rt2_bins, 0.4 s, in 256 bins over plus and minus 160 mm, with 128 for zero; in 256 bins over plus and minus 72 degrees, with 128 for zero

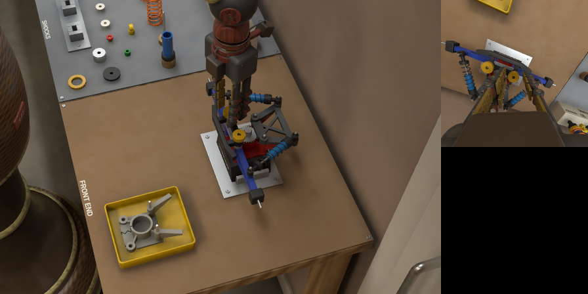R 649 10 147, 0 0 -100, -77 63 -1, 37. Camera 738 -822 1191, -7 57 -82, 99 15 2

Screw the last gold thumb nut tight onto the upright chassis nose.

0 128 127 159 128 129 159 98
